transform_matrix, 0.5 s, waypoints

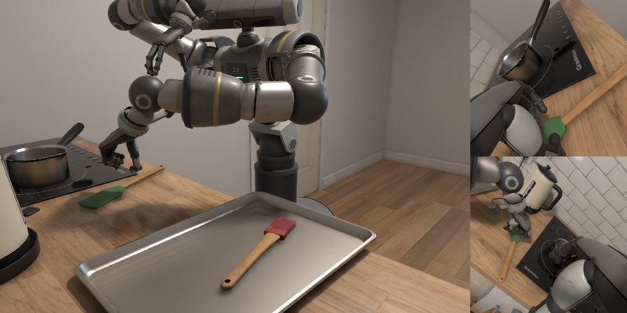R 467 5 255, 0 0 -100, 100 0 0, 81, tips 13 -10 103, 18 89 104, 3 90 105, -11 90 102, -24 88 86. L 673 100 49, 1 0 -100, -35 94 0, 19, tips 14 -17 91, 14 -62 91, 5 -36 62, -8 -34 55, -18 -33 50. Camera 1010 820 307, -66 -70 -29, -72 69 -3
right matrix: 0.000 1.000 0.000 0.467 1.000 0.000 0.000 0.005 0.000 0.000 -1.000 0.255; gripper: 0.081; thumb: 0.013 -0.010 0.103; index: 0.018 0.089 0.104; middle: 0.003 0.090 0.105; ring: -0.011 0.090 0.102; little: -0.024 0.088 0.086
left matrix: -0.937 -0.350 0.006 0.673 -0.350 0.937 0.000 0.100 -0.006 -0.002 -1.000 0.049; gripper: 0.019; thumb: 0.014 -0.017 0.091; index: 0.014 -0.062 0.091; middle: 0.005 -0.036 0.062; ring: -0.008 -0.034 0.055; little: -0.018 -0.033 0.050

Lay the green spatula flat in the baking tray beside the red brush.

right matrix: 0.001 1.000 -0.001 0.468 1.000 -0.001 0.000 0.005 0.000 -0.001 -1.000 0.254
left matrix: -0.934 -0.358 0.006 0.676 -0.358 0.934 0.000 0.083 -0.006 -0.002 -1.000 0.019; gripper: 0.020; index: 0.013 -0.062 0.091; ring: -0.008 -0.033 0.055
